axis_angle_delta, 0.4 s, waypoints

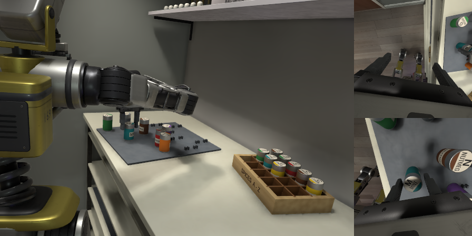R 449 -261 69, 0 0 -100, 55 -83 0, 56. L 402 37 272, 0 0 -100, 0 -100 0, 110. Base. Camera -685 -275 444, 95 -16 -27, -14 -99 10

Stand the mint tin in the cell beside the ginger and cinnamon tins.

right position: 0.0 0.0 0.3; gripper: 3.8
left position: 0.0 0.0 0.0
base: 0.0 0.0 0.0
